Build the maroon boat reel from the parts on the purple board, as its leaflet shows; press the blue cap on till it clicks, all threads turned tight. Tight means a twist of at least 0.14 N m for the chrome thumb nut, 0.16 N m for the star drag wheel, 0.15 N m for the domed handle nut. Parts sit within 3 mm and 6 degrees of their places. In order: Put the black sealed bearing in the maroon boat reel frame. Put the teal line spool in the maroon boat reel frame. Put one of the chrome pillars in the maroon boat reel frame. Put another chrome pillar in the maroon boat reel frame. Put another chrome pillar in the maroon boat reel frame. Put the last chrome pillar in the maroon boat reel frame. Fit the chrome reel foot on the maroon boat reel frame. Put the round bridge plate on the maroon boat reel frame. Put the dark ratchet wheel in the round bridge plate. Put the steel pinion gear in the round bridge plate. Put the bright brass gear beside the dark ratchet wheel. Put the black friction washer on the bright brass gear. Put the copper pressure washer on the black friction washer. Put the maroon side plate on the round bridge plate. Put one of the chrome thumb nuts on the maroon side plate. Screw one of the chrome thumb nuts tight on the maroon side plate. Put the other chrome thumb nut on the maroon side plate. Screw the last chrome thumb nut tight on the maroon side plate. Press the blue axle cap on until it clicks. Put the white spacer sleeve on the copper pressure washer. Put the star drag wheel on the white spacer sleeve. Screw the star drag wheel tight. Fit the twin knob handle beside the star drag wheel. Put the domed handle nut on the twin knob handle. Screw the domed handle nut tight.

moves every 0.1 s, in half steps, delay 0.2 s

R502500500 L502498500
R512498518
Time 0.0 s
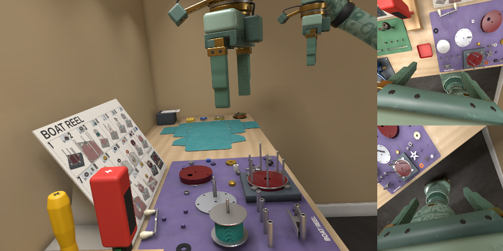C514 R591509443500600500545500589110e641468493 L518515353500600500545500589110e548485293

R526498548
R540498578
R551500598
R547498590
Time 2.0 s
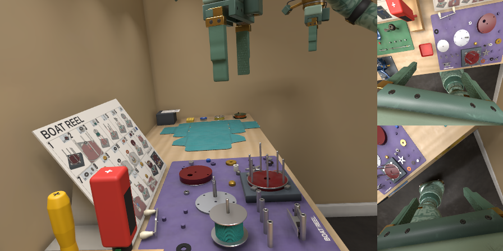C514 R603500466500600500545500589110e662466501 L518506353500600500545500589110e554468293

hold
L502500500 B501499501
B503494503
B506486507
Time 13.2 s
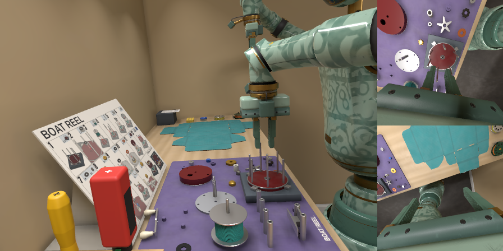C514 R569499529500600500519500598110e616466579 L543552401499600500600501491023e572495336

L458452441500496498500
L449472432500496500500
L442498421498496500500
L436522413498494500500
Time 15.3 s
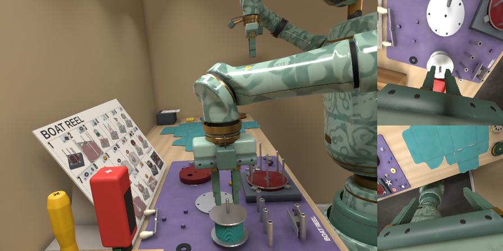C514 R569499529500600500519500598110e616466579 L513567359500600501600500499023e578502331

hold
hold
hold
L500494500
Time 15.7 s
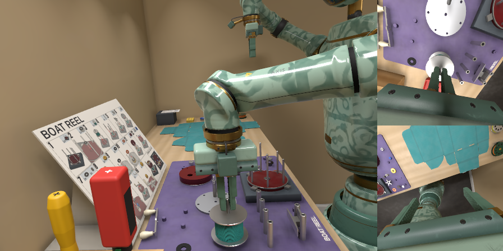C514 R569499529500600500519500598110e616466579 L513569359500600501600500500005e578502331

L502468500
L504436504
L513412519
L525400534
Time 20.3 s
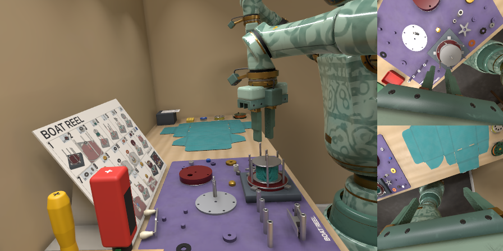C514 R569499529500600500519500598110e616466579 L539548391500600501581500558025e580493330

L481570456500440500500
L486580471500458500500
L493568483498476500500
L498546494
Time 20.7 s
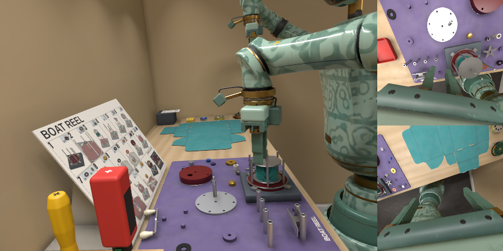C514 R569499529500600500519500598110e616466579 L535560380500600501541499591025e583498328

L500522500500498502500
L502508500
hold
hold
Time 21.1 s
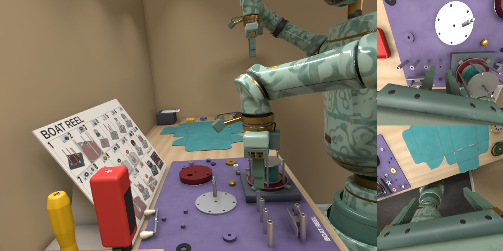C514 R569499529500600500519500598110e616466579 L534569379500600500534500594025e583500328

L500516502
L502534502
L502536500
L500526500
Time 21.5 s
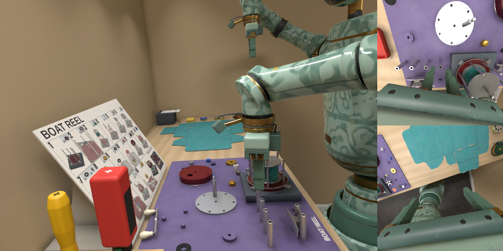C514 R569499529500600500519500598110e616466579 L534571379500600500534500594025e582501328

L502512500
L502502500500502502475
hold
L500500500
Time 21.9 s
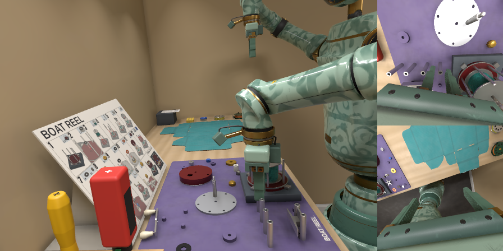C514 R569499529500600500519500598110e616466579 L534576379500600500534500594025e582502328

hold
L500494500
L500470500
L502440502500498500500
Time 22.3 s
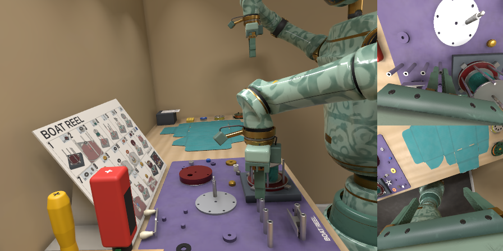C514 R569499529500600500519500598110e616466579 L534576379500600500535500594010e582502328

L506408504500494500500
L509388511500490500500e506468496
L516386521500480498500e496462504
L523398534500470498500
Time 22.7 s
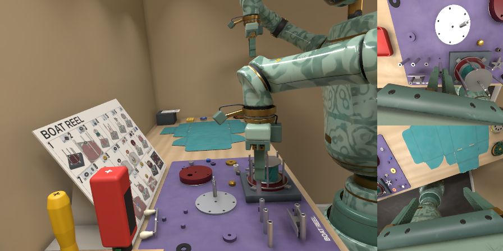C514 R569499529500600500519500598110e616466579 L535561380499600500532500595010e584499327

L534418549500458498500
L543438563500446498500
L552466578500432498500
L558494587500424498500
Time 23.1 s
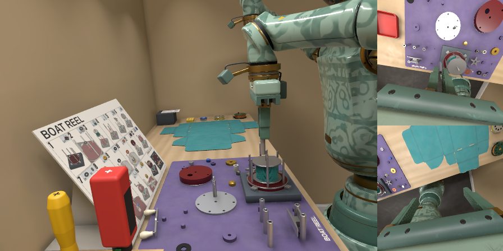C514 R569499529500600500519500598110e616466579 L540542388499600501508500600010e583492329

L560524585500426498500
L552544576502436498500
L536548551502456500500
L520540528502476500500
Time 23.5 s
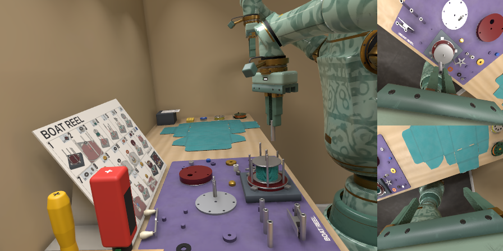C514 R569499529500600500519500598110e616466579 L553544407500600499452500588010e572483338

L509522511
hold
L502500500
hold
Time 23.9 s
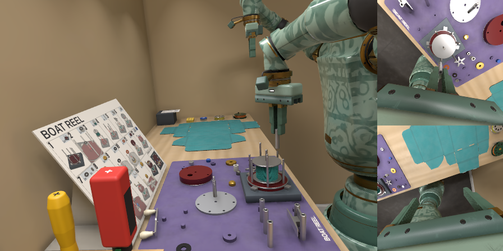C514 R569499529500600500519500598110e616466579 L555549411500600500443500582010e569483341

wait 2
L500508500500498500500
L500516500
L500518500
L500514500
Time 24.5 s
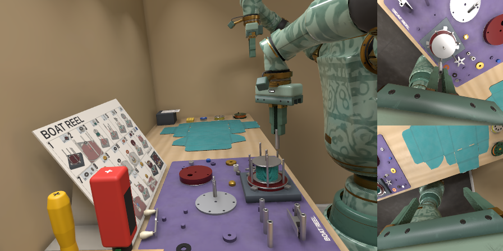C514 R569499529500600500519500598110e616466579 L555551411500600500443500582010e568484341

L500508500
hold
hold
hold
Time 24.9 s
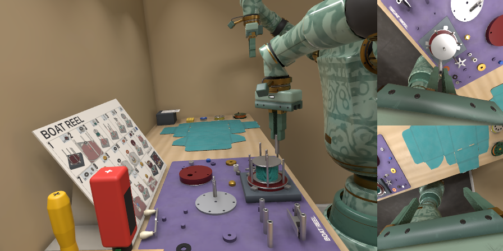C514 R569499529500600500519500598110e616466579 L555553411500600500443500582010e568485341

L502522500
L502544500
L500556500502498500500
L500556500e492524503
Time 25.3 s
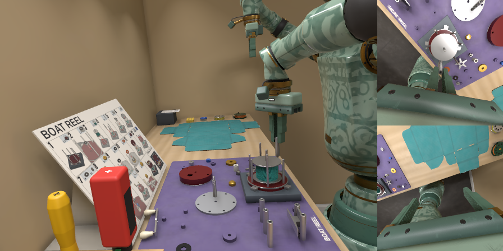C514 R569499529500600500519500598110e616466579 L555558411500600500442500582010e567488342

L500544500
L500528502
hold
L500504500500500500510
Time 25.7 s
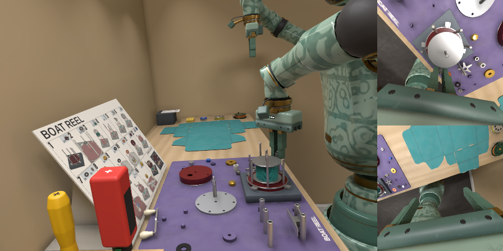C514 R569499529500600500519500598110e616466579 L555568411500600500442500581010e565492343

L500502500500500500508
L502500500
hold
L502492500
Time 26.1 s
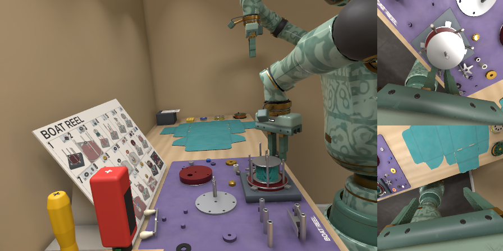C514 R569499529500600500519500598110e617466579 L555569411500600500442500581018e565492343

L500470500
L500444498
L495434488500506500500
L486440473500516500507
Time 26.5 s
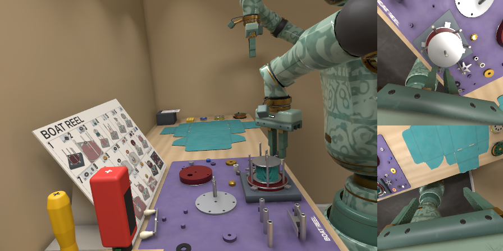C514 R569499529500600500519500598110e616466579 L555562411500600500442499581018e566489342

L468448441500532500500
L453458410498550500500
L442474391498560500500
L439494385498564500500
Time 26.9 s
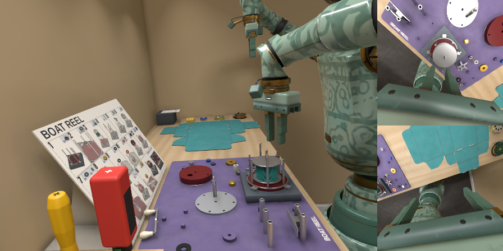C514 R569499529500600500519500598110e617466579 L550552402499600501456499590025e573488336

L442520391498560500500
L451542404498554500500
L462562425498540502500
L474574448498528502500
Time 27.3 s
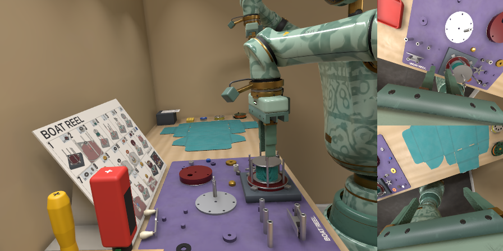C514 R569499529500600500519500598110e617466579 L538553379500600501499499600025e586495326

L486568471498516502500
L493550487498508502500
L498528496
hold
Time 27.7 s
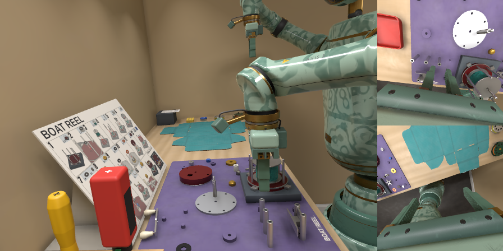C514 R569499529500600500519500598110e617466579 L534566370500600500517499599025e589499325

hold
hold
L502518500
L502536500
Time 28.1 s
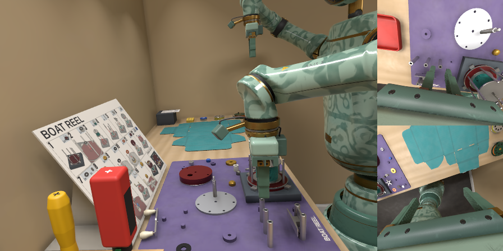C514 R569499529500600500519500598110e616466579 L533569370500600500518500598025e588500325

L502536498
L500524500
L500512500
L500504500502500500475
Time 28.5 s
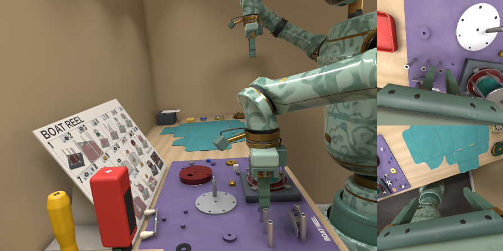C514 R569499529500600500519500598110e616466579 L534575370500600500518500598025e587501326

hold
hold
hold
L502494500
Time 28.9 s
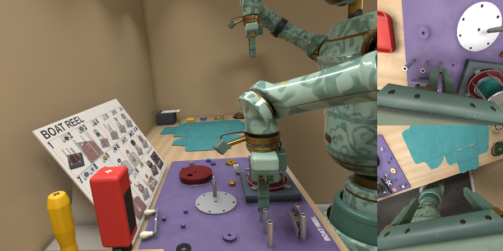C514 R569499529500600500519500598110e616466579 L533576370500600501518499598010e587501326

L502472500
L502446502
L511420511498508500500
L522404524498518500500
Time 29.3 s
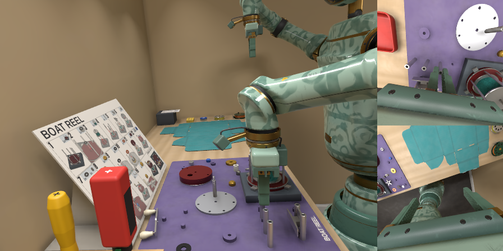C514 R569499529500600500519500598110e616466579 L534572370500600501518499598010e588501325

L533398539500528500500
L542402553500536498500
L551416564498544498500
Re500500498 L557432569498548498500e477464514
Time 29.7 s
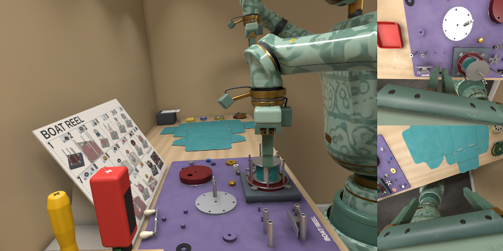C514 R569499529500600500519500598110e616466579 L540550377499600501536500593010e590497325

L553458564500544498500
L546484556500538498500
L537516543500530498500
L526538532500522498500
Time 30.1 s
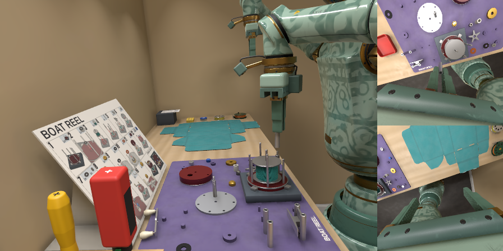C514 R569499529500600500519500598110e617466579 L549540389499600500560501580010e586492327

L515542519502512500500
L507536509502506500500
L504520502
L502506500
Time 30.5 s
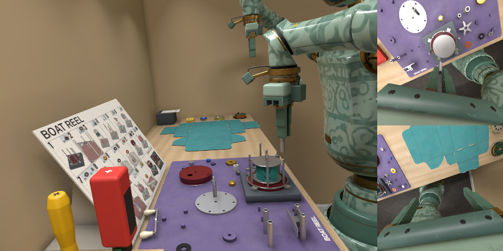C514 R569499529500600500519500598110e617466579 L554548395500600500571500571010e582493329

hold
hold
L502508500
L502516500
L502518500
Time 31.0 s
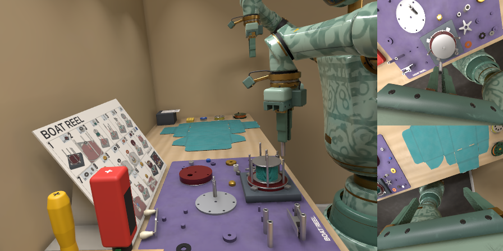C514 R569499529500600500519500598110e617466579 L554549395500600501571500570010e582493329

L500514500
L500508500
hold
hold
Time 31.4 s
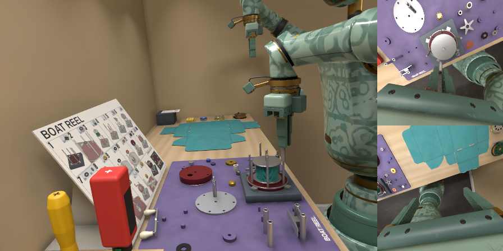C514 R569499529500600500519500598110e617466579 L554553395500600500571500570010e582494329

hold
L502522500
L502546500
L500558500
L500556500500500500500
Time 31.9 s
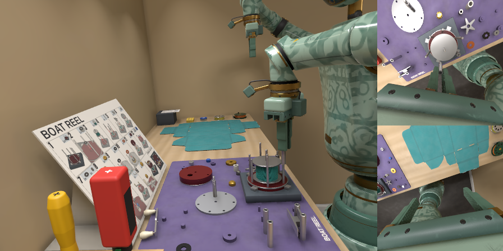C514 R569499529500600500519500598110e617466579 L554557395500600500571500571010e582495329

L502542500
L502526500
L502512500
L500504500500500500510
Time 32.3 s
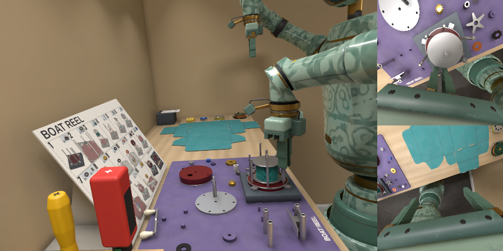C514 R569499529500600500519500598110e617466579 L554567395500600500571500571010e580499330

L500500500500500500508
hold
hold
L502494500
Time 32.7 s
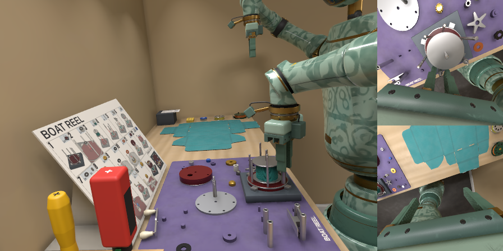C514 R569499529500600500519500598110e617466579 L554568395500600500571500571018e580499330

L502472500
L500448498
L496434494
L493434487500502500507
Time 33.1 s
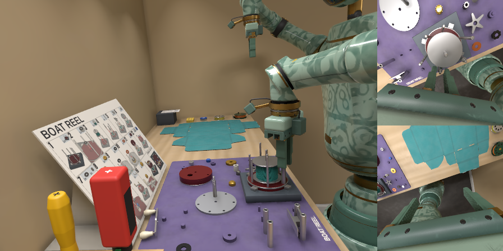C514 R569499529500600500519500598110e617466579 L554564395500600500571500571018e580499329

L484448473500506500500
L471466454498510500500
L457492431498514500500
L446514414500518500500
